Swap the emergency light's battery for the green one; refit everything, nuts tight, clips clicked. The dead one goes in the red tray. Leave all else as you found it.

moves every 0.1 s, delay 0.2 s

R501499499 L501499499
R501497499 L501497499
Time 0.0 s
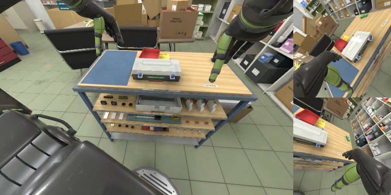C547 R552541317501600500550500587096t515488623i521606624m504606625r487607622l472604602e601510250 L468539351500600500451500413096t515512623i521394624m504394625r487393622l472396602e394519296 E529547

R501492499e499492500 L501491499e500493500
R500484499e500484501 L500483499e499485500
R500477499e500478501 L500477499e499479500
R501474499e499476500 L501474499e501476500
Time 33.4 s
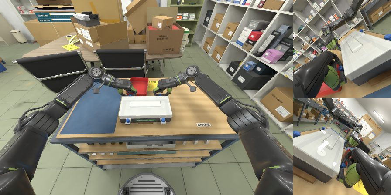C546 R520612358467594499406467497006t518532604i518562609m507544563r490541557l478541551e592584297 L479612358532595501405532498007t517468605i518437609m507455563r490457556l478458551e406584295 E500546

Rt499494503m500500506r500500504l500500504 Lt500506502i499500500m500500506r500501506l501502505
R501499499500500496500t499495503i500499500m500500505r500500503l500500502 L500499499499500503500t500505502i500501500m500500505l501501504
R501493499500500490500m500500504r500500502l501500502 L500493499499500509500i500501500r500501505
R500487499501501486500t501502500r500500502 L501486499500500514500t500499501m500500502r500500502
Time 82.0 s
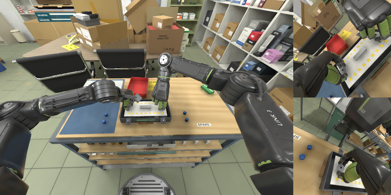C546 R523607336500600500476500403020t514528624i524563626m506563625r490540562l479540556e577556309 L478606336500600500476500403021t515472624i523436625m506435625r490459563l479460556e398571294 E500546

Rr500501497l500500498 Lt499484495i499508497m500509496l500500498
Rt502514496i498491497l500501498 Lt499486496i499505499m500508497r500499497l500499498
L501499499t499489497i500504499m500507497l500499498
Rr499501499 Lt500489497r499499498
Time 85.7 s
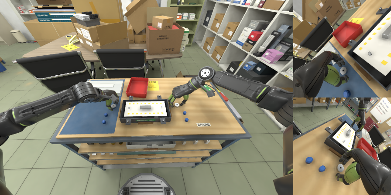C546 R547618347500600500400500498038t514520624i524573626m506573625r490540562l478540556e612560289 L454616346500600500476500403037t515479624i524428625m507427626r490459561l478460555e383572279 E500546

R500476499 L500479499r500500502
R500469499r500500502l501500501 L500473498r500500502l501500502
R498469498500501500500 L499471498500501500500r500500502
R491472497500508500500 L497473496500503500500l501500502
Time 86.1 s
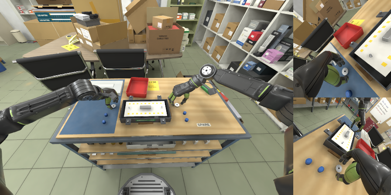C546 R547613347500600500400500498037t515520625i524573626m506573625r490541565l478540558e612558289 L454612346500600500476500403038t515480624i524427625m507427626r490459563l478461557e383570279 E500546

R483476495500516500500t501502499i500498499l500499501e504485496 L495476495500508500500r500501501e498495498
R474485492500525500500t501507499i499496499m500498500r500500499l500499500e505484495 L493482493500518500500e490488489
R468492490500532500500t500501500i500499500m501500500r500499500e502479497 L493487493500528500500e488487486
R466495490500533501500t500505500i500497500m500498500r500500499e497477501 L492490493501530500500e492493488
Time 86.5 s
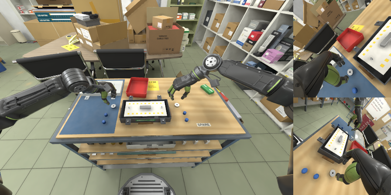C546 R543601346500600500400500510037t515521624i524572626m506573625r490541566l479539559e613552288 L453601345500600500470500404038t515480624i524427625m507427626r490459565l479461559e382566279 E500546

R468497491500531501500t500498500i500501500m500500501r499500500 L493494493500528499500
R471498492499530501500i500501500l500500501 L493495494500527499500
R471498492499530500500t500497500e483493515 L493494493500527500500
R470497491500531500500m500500499e479507520 L493494492501528500500
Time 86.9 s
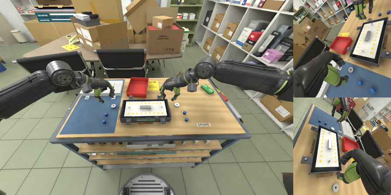C546 R530599343500600501415500553030t515525624i524569625m506571625r490540566l479539559e612544288 L450597342500600500435500424038t515480624i524427625m507427626r490460566l479461560e378563274 E500546

R468497491501533501500r501500500e471513525 L492494491501530500500
R464496491500537501500e456506531 L491494490500533500500
R463498491500538501500e444498532 L492494491500532500500
R464500491500538500500e438496529 L492494492500529500500
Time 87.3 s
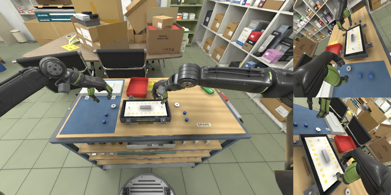C546 R516599339500600500447500585034t515522624i524571625m506571625r490540566l478539560e603544296 L446595339500600500409501458038t515480624i524427625m507427626r490460566l479461560e378563273 E500546

R475506492500528500500e452499519 L495496494500520501500
R488513495500513500500
R498514498 L502498498
R501509499 L503498498500500500500
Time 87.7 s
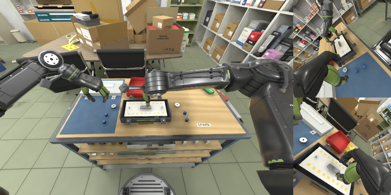C546 R502599336500600500495500600034t515522624i524571625m506572625r490540566l479539560e581543308 L443593336500600500400500497038t515480624i524427625m507427626r490460566l479461560e381563277 E500546

hold
R500500499
hold
hold
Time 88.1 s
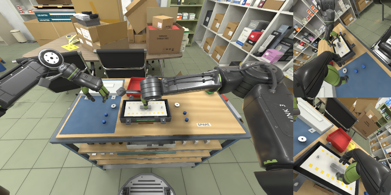C546 R501604336500600500498500600034t515522624i524571625m506572625r490540566l479539560e578546309 L443593335500600500400500498038t515480624i524427625m507427626r490460566l479461560e381563277 E500546

hold
hold
hold
R502499499 L502499499
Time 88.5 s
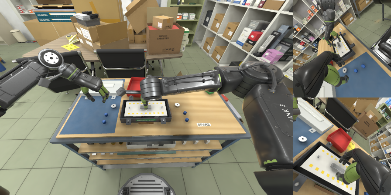C546 R501604336500600500498500600034t515522624i524571625m506572625r490540566l479539560e578546309 L443593336500600500400500498038t515480624i524427625m507427626r490460566l479461560e381563277 E500546

hold
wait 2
Lt500501500i500498501m500501499
Lt500508501i498489502m499512492
Lt500520501i495478501m498523477
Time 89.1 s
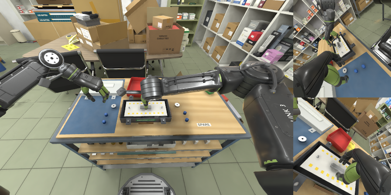C546 R501604336500600500498500600034t515522624i524571625m506572625r490540566l479539560e579546309 L443593336500600500400500498038t515480624i524427625m507427626r490460566l479461560e381563277 E500546

Lt500528499i494473498m499526460
Lt500524497i493479496m501515462
Li496489497m501504477
Lm500502492
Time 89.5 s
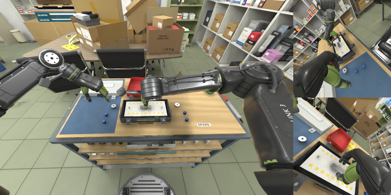C546 R501604336500600500498500600034t515522624i524571625m506572625r490540566l479539560e579546309 L443593336500600500400500498060t515503625i518401626m505454593r490460566l479461560e381563277 E500546

Lm500501495
Lt500501500
hold
hold
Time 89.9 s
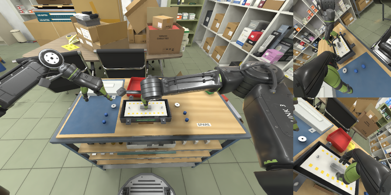C546 R501604336500600500498500600034t515522624i524571625m506572625r490540566l479539560e579546309 L443593336500600500400500498071t515512623i515394624m506456576r490460566l479461560e381563277 E500546

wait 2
R501504499
R500509499
R500511499501501501500
R500509499
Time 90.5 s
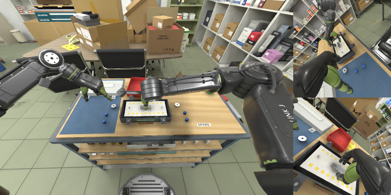C546 R501605336500600500498500600034t515522624i524571625m506572625r490540566l479539560e579546309 L443593336500600500400500498072t515512623i515394624m506456575r490460566l479461560e381563277 E500546

R500505499
hold
hold
Rt500504500i500496500m500496500
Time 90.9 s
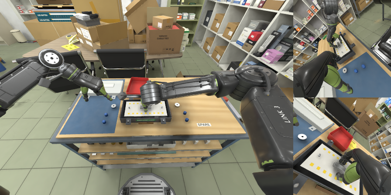C546 R501609336499600501498499600034t515522624i524571625m506572625r490540566l479539560e578549309 L443593336500600500400500498072t515512623i515394624m506456575r490460566l479461560e381563277 E500546

hold
Ri500495500m500496500
Rt500503500i500495500m500496500
Rt500503500i500495500m500496500
Rt500503500i500495500m500496500
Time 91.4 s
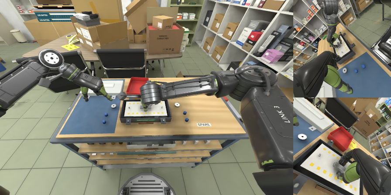C546 R501609336499600501498499600026t515526624i524567625m506568625r490540566l479539560e578549309 L443593336500600500400500498072t515512623i515394624m506456575r490460566l479461560e381563277 E500546

Rt500503500i500495500m500496500
Rt500503500i500495500m500496500
Rt500503500i500499500m500496500
Rt500504500m500496500
